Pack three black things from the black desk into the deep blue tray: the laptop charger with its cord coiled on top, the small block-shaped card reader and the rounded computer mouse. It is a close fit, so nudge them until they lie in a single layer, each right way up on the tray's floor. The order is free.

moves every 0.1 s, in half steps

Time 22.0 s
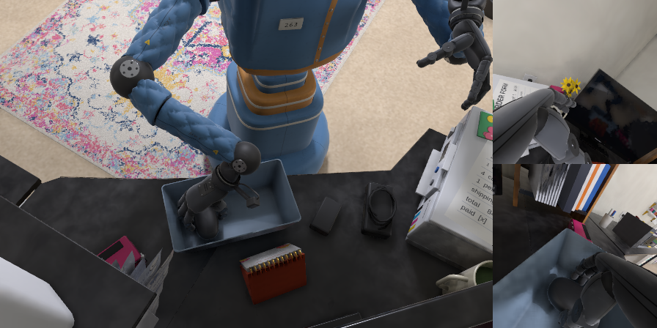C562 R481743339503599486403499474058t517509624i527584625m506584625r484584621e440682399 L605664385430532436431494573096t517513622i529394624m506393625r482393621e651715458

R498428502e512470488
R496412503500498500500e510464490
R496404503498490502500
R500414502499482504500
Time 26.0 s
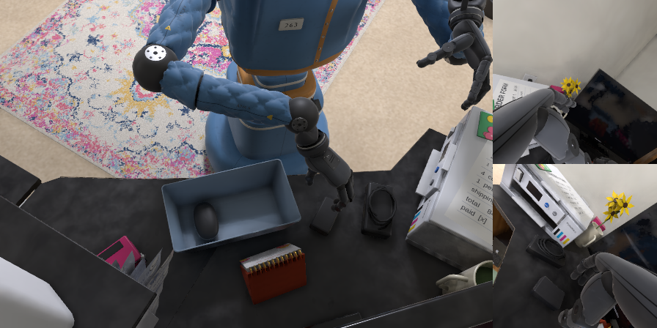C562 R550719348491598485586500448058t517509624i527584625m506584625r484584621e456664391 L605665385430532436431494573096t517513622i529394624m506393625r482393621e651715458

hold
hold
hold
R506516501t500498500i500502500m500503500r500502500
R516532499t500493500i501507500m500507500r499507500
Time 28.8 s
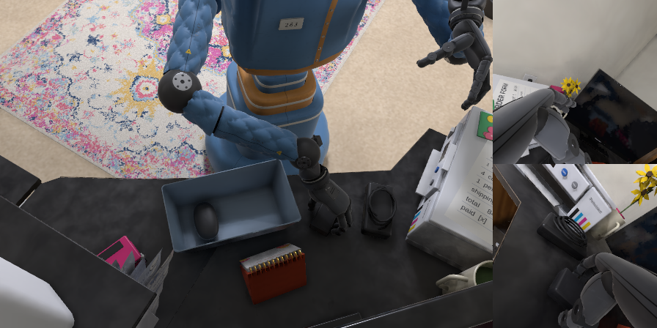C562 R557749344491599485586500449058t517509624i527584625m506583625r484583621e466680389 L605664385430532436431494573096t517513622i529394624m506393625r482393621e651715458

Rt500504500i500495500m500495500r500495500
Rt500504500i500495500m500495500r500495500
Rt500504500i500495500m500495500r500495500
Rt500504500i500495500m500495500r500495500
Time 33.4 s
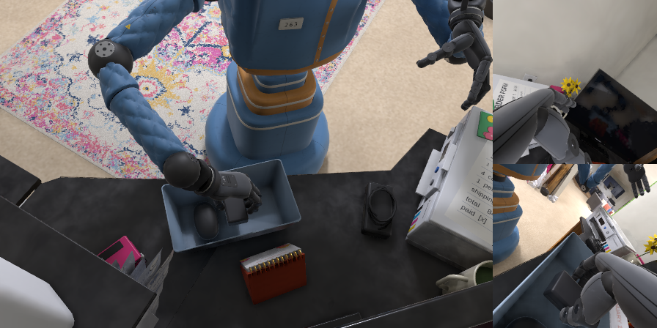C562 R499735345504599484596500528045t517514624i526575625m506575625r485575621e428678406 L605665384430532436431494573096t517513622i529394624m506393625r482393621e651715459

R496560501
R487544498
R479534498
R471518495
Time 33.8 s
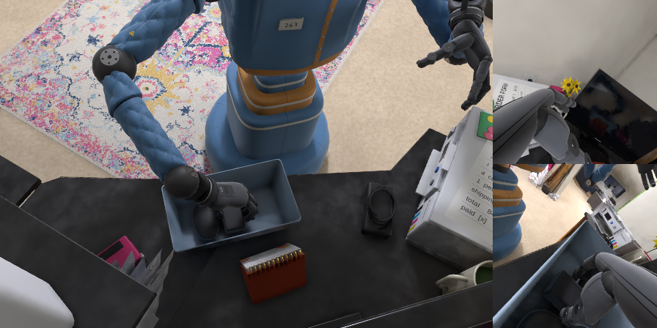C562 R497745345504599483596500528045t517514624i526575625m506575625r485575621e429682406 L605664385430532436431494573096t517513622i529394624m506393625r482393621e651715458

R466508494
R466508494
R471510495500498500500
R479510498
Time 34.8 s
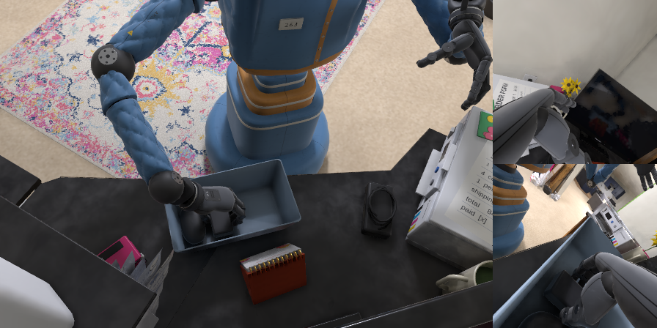C562 R490746343505598483596500528047t517512624i526576625m506576625r485575621e428682407 L605665385430532436431494573096t517513622i529394624m506393625r482393621e651715458

Rt500498500i500502500m500502500r500502500
Rt500498500i500502500m500503500r500503500
Rt500497500i500503500m500503500r500503500
Rt500495500i501505500m500506500r499507500
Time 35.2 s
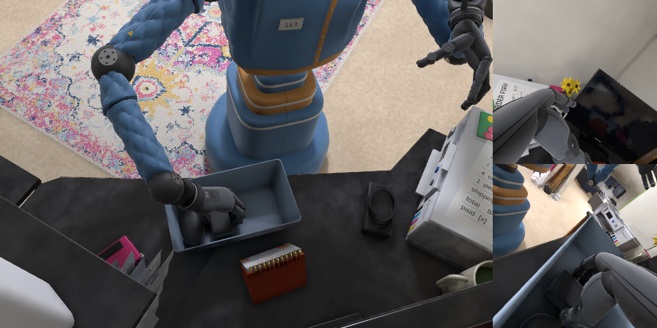C562 R489747343505598483596500528051t517511624i526579625m506579625r485578621e428683407 L605664384430532436431494573096t517513622i529394624m506393625r482393621e651715458

hold
hold
Rr500501500
R498500502500500502500t500499500
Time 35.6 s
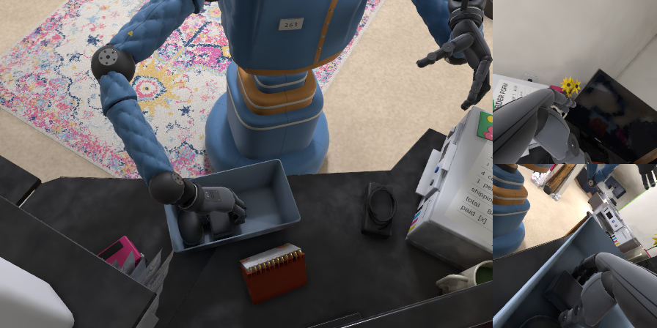C562 R489747343505598483596500529058t517508624i527582625m506583625r484583621e428683407 L605664385430532436431494573096t517513622i529394624m506393625r482393621e651715458

R498500502497500507500
R503496504494500513500
R503494504494500521500t500501500
R505492503495500525500t500502500
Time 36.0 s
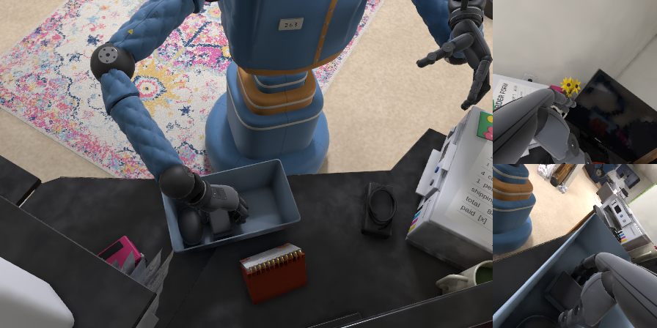C562 R490746343494598480595511528059t517507624i527583625m506583625r484583621e429680406 L605664385430532436431494573096t517513622i529394624m506393625r482393621e651715458

R505494503493500528500t500503500e533478471
R503494504492500524500
R500494502495500517500
R492500501498500509500
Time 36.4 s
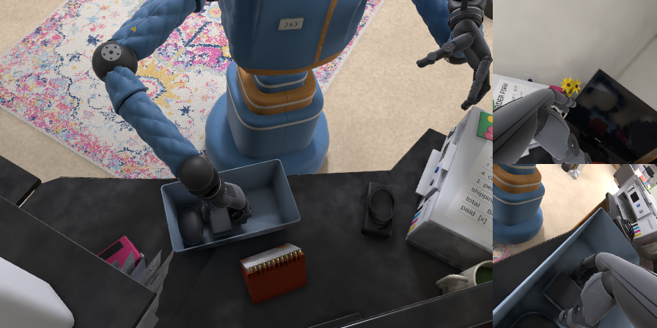C562 R490744343476594476591530527056t517510624i527583625m506583625r484583621e431676404 L605665385430532436431494573096t517513622i529394624m506393625r482393621e651715458

R481502497498500502500
R471502495
R469502496
R475502497
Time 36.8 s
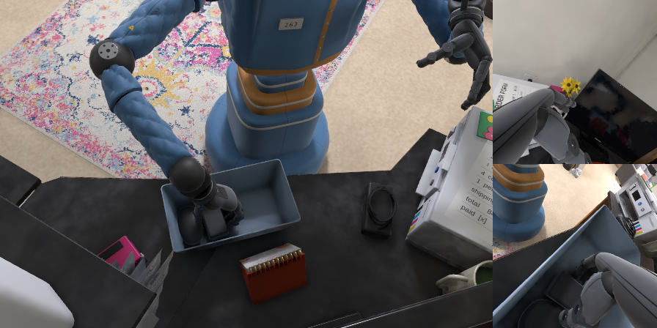C562 R485744342476594475591531527056t517510624i527583625m506583625r484583621e429676405 L605664385430532436431494573096t517513622i529394624m506393625r482393621e651715458

hold
hold
hold
R501484504t500494500i501506500m500506500r499506500
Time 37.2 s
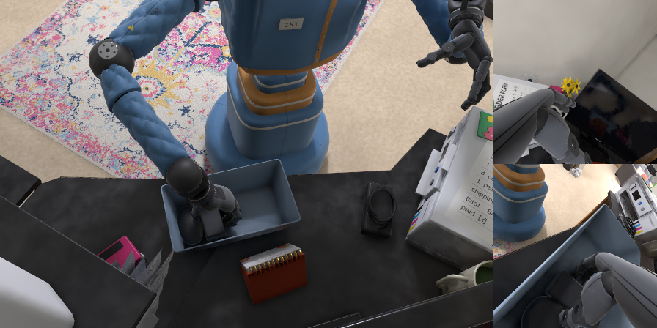C562 R484744341476594475591531527057t517510624i527583625m506583625r484583621e429676405 L605665384430532436431494573096t517513622i529394624m506393625r482393621e651715458

R503464504t500489500i501512500m500512500r499512500
R505448503502500489500t500484500i502516500m500516500r499516500
R503440504506500479500m500512500
R498444502509502472500r499507500e507490493
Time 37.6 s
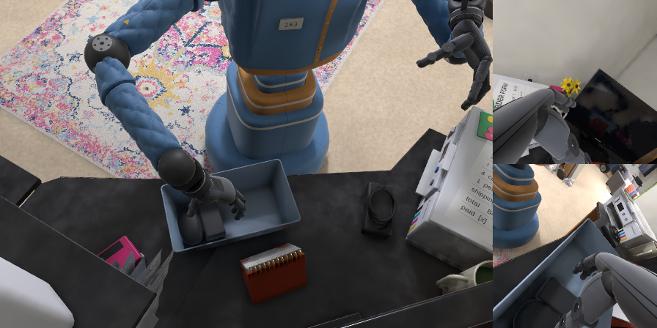C562 R486732342486597478594520528089t516494624i528599625m506599625r483599621e427674406 L605664385430532436431494573096t517513622i529394624m506393625r482393621e651715458

R498448500510502468500e507492495
R502438502507504472500
R509428504504506479500
R540440507501510486500
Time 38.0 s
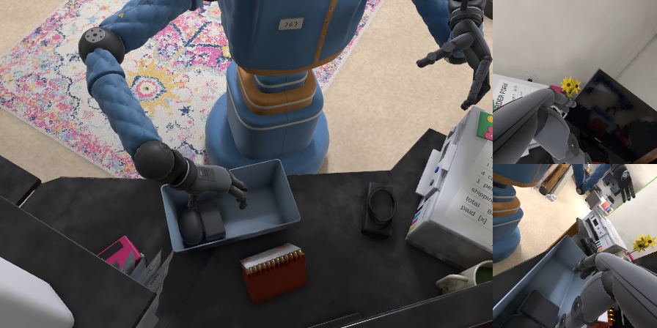C562 R488717342504598483597500524090t516493624i528600625m506600625r483601621e425671409 L604664385430532436431494573096t517513622i529394624m506393625r482393621e651715459

R575462510501514494500
R594480513501514496500e542490464
R596490513499514496500e546490463
R596496515499514496500e553494459
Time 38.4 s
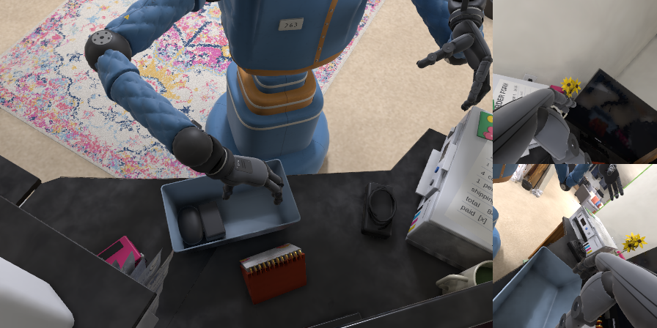C562 R510713344505598483599497513090t516493624i528600625m506600625r483601621e429669405 L605665384430532436431494573096t517513622i529394624m506393625r482393621e651715458

R597498517499514496500e559494458
R598498514499514496500e565494457
R598498512499514494500e571494456
R596500515499514494500e574494460
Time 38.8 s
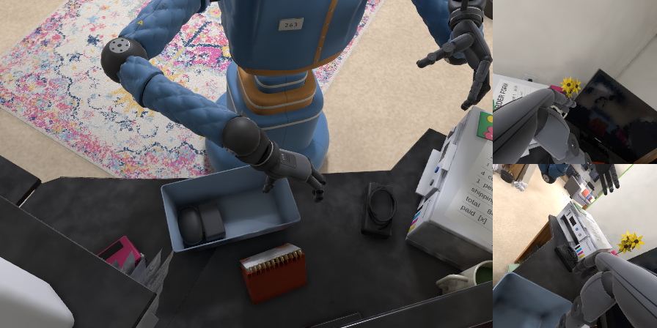C562 R532712347506598482600495502090t516493624i528600625m506600625r483601621e439668398 L605665384430532436431494572096t517513622i529394624m506393625r482393621e651715458

R596502515499514496500e582492460
R596502515499514496500e588492461
R596504515501514496500e589492467
R596502515499514494500e594492470
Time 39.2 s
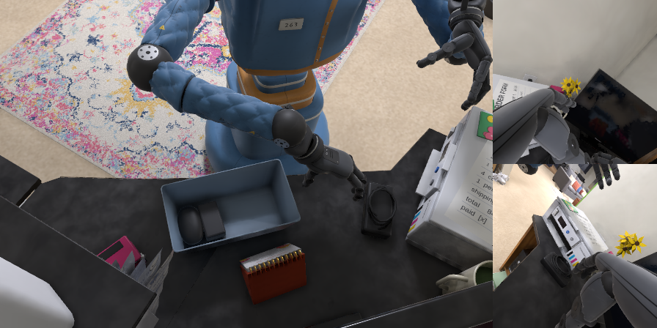C562 R555712349506598482599492492090t516493624i528600625m506600625r483601621e453665392 L605664384430532436431494572096t517513622i529394624m506393625r482393621e651715458

R596504515499514494500e597492476
R592508513499514496500
R586504514499512496500
R563504513499510496500
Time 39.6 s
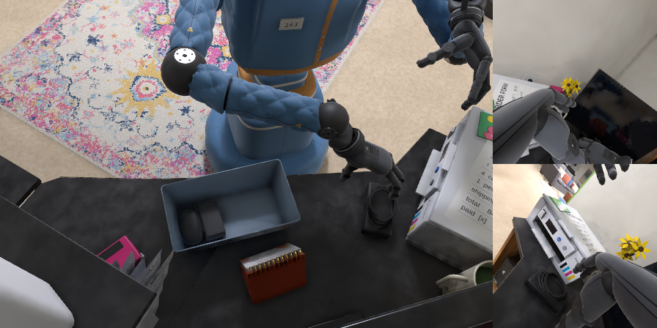C562 R576713352507598481598489482090t516493624i528600625m506600625r483601621e470663388 L605665384430532436431494572096t517513622i529394624m506393625r482393621e651715458

R540504509499508496500
R517504505
R503502504
hold
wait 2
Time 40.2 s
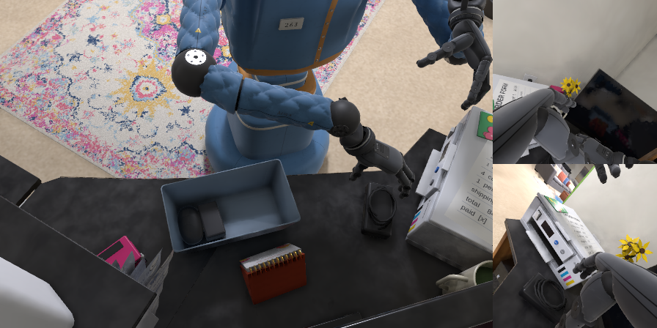C562 R580714353508598481597488480090t516493624i528600625m506600625r483601621e475663387 L605664385430532436431494573096t517513622i529394624m506393625r482393621e651715458

hold
R494500503
hold
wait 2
R507510503504500501500
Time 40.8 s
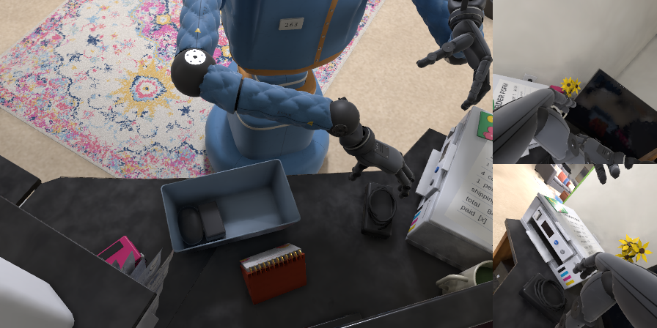C562 R580713353508598481597488480090t516493624i528600625m506600625r483601621e475663387 L605665384430532436431494573096t517513622i529394624m506393625r482393621e651715458

R521524502509500502500
R533540504513500502500
R540554505514500501500
R529566503513500502500
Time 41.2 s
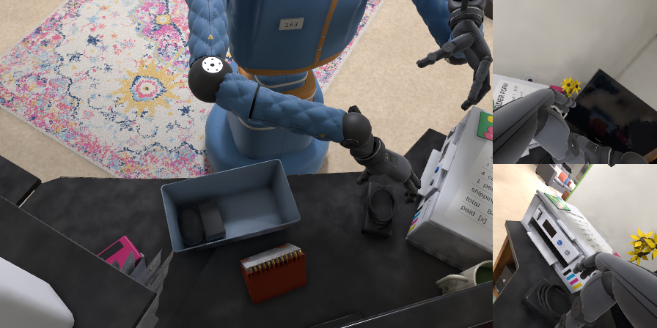C562 R587722353506599490597492479090t516493624i528600625m506600625r483601621e485669387 L605665384430532436431494572096t517513622i529394624m506393625r482393621e651715458

R514574501e556546508
R504574499
R502568500
R500560500
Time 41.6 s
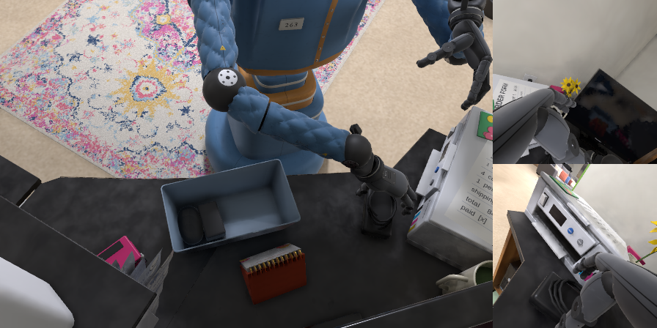C562 R590738352506600493597493479090t516493624i528600625m506600625r483601621e490678388 L605664385430532436431494573096t517513622i529394624m506393625r482393621e651715458

R498550500
R498540502
R498532502
R496518503
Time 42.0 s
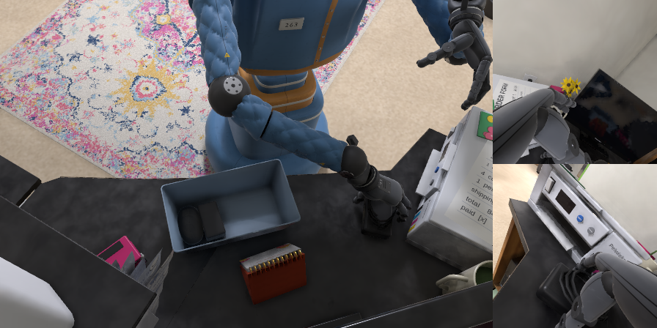C562 R590747351506600493597493479090t516493624i528600625m506600625r483601621e492684390 L605664385430532436431494573096t517513622i529394624m506393625r482393621e651715458

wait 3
R497500505
Rt500502500i500497500m500498500r500498500
Rt500504500i500495500m500496500r500496500
Rt500504500i500495500m500495500
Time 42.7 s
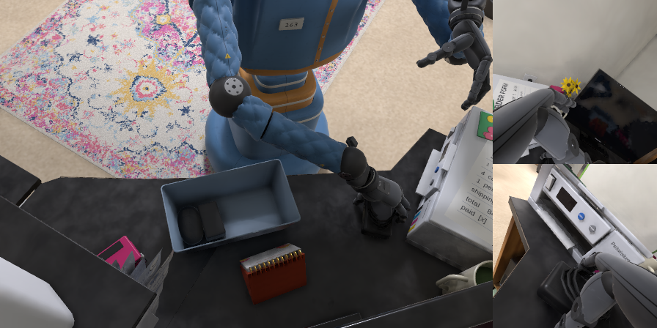C562 R590748351506600493597493479086t517495624i528597625m506599625r483599621e493684390 L605665384430532436431494573096t517513622i529394624m506393625r482393621e651715458

Rt500504500i500495500m500495500r500496500
Rt500504500i500495500m500495500r500496500
Ri500495500m500495500r500496500
Rt500503500i500495500m500495500r500496500
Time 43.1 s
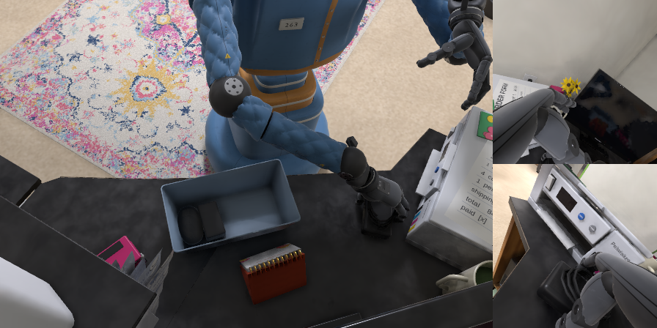C562 R590748351506600493597493479075t517500624i528591625m506592625r483594621e493684390 L605665385430532436431494573096t517513622i529394624m506393625r482393621e651715458

Rt500503500i500499500m500495500r500496500
Rt500503500m500495500r500496500
Rt500503500i500501500m500495500r500496500
Rt500503500m500501500r500496500
Rt500499500i500499500m500500499r501494500
Rt500509500i500494500m500497499
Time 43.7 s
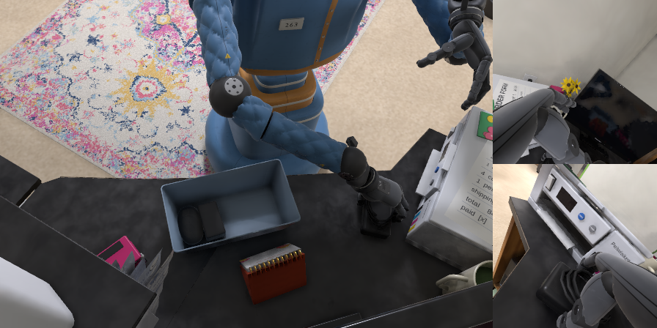C562 R590748351506600493597493479069t517504624i528590625m506589625r484588621e493684390 L605665385430532436431494573096t517513622i529394624m506393625r482393621e651715458

Rt501520499i499488500m500493499r500498500
Rt501527498i499485500m500492500r500497500
Rr500496500
R497496505t501527497i499485499m500490499
R497482505500502500500
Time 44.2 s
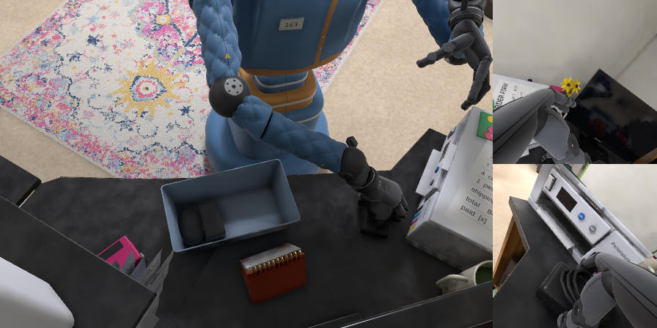C562 R590748351506600493597493479065t517505624i527586625m506587625r484587621e493684390 L605664384430532436431494573096t517513622i529394624m506393625r482393621e651715458

R497462505e520482500
R496434503500502498500e518466497
R494414503500504500500
R493404503500506500500
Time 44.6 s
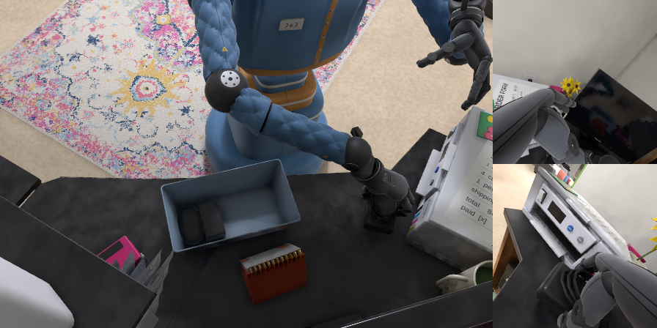C562 R590735351506600493597493476064t517505624i527586625m506586624r484587621e490676388 L605664384430532436431494573096t517513622i529394624m506393625r482393621e651715458

R486404503500510500500
R465412500500516500500e489448498
R443426500500524500500e469446500
R423454500500530500500
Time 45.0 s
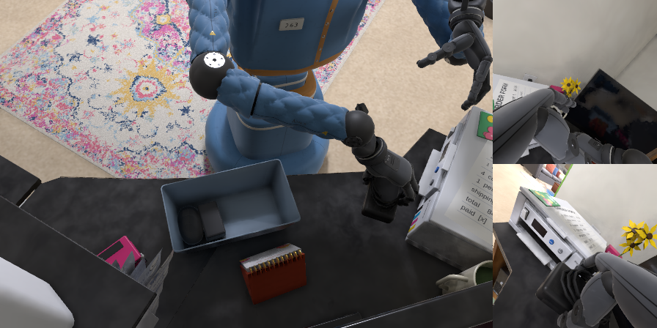C562 R585718351505600493594493467064t517505624i527586625m506586624r484587621e482663387 L605665384430532436431494573096t517513622i529394624m506393625r482393621e651715458

R413480500500532500500
R408494499500534500500
R406498499500536502500
R406500499500534502500e457490508
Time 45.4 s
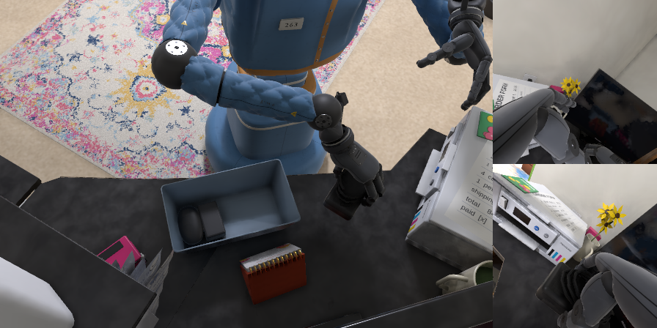C562 R564713350503600491581492441064t517505624i527586625m506586624r484587621e464658389 L605665384430532436431494573096t517513622i529394624m506393625r482393621e651715458

R406500499500534500500e456488512
R406500499500534500500
R407500501500534502500
R406504499502534502500
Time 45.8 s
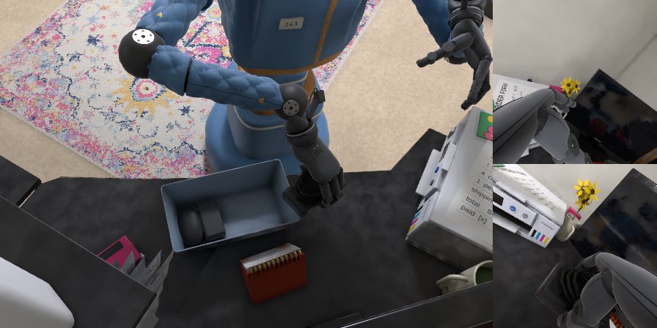C562 R543713350501600491562492422064t517505624i527586625m506586624r484587621e449657394 L604664385430532436431495573096t517513622i529394624m506393625r482393621e651715459

R408502497500534502500
R406502499500534502500e466500516
R408504499500534500500e467496518
R414510498500532500500
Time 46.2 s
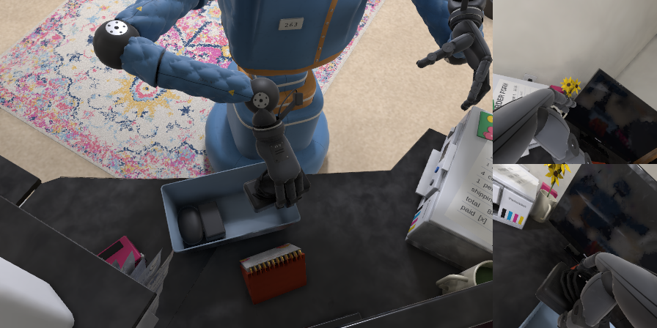C562 R523714349499600491539492408064t517505624i527586625m506586624r484587621e436658401 L605665384430532436431494573096t517513622i529394624m506393625r482393621e651715458

R423520500500528502500
R451530501500516502500
R480534502500506502500
R494522501
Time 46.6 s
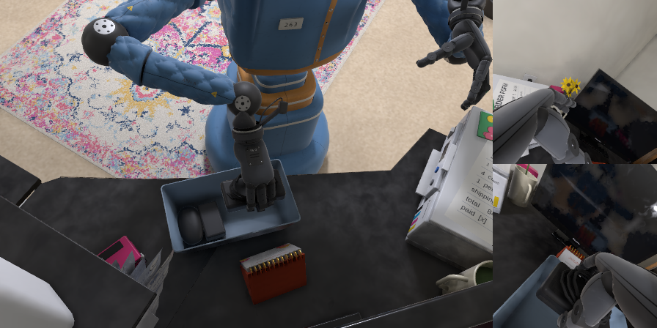C562 R512720348497600491526493404064t517505624i527586625m506586624r484587621e431661404 L605664384430532436431494573096t517513622i529394624m506393625r482393621e651715458

hold
R496500503500500500500
hold
R498502502
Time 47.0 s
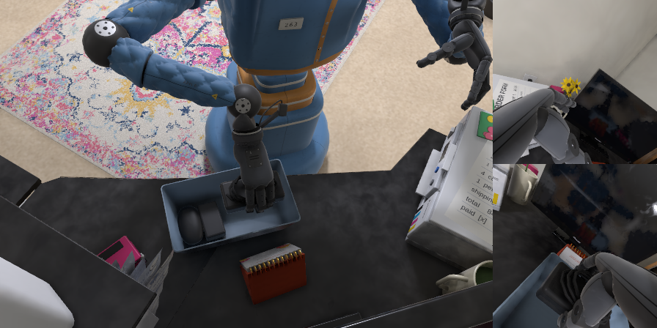C562 R512721348496600492526493404064t517505624i527586625m506586624r484587621e431662404 L605664384430532436431494573096t517513622i529394624m506393625r482393621e651715458

R500516502
R501534504500498500500
R501554504
R501566504500498500500e529524478
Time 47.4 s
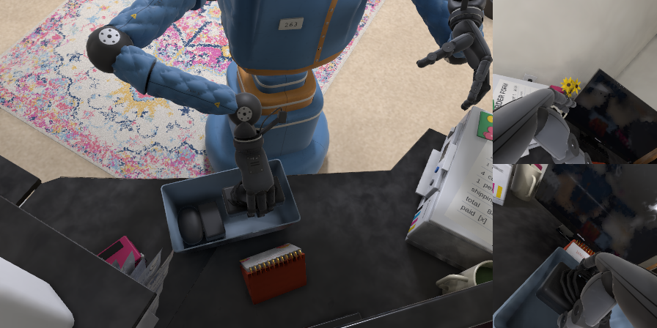C562 R513730349496600492527493404064t517505624i527586625m506586624r484587621e432665403 L605665384430532436431494573096t517513622i529394624m506393625r482393621e651715458

R498558502t503528497i499486499e525520481
R496542503e523516483
R496532503e523514483
R494530501e520514486
